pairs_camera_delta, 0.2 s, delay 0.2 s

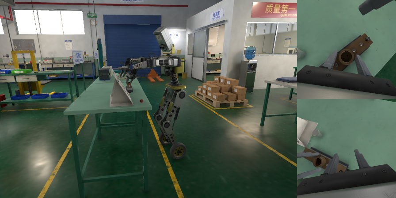R -317 -277 2053, -40 91 -15, -69 -18 70, 50. L -224 -193 1968, -41 70 58, 67 -21 71, 56. Base. Camera 424, -2 -96 -26

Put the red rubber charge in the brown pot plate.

R: position x=+0 y=+0 z=+0 | L: position x=+9 y=-15 z=-33 rotation rx=-0.2 ry=-3.9 rz=-1.7 grip=-3
